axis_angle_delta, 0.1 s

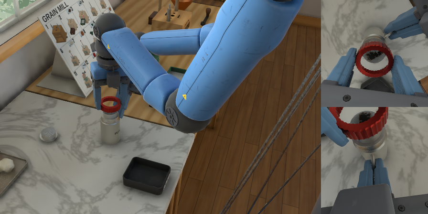R 531 27 62, -20 68 -70, 96 28 0, 6. L 515 77 137, 1 0 -100, -55 -83 0, 60. Base. Camera -93 748 783, 44 -68 -59, -81 -59 7

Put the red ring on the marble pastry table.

right position: 0.0 0.0 0.0; rotation: -0.73 -0.68 -0.07 0.1; gripper: 0.0
left position: -1.5 -1.0 1.1; rotation: 0.01 0.04 -1.00 6.6; gripper: 4.5
base: 0.0 0.0 0.0
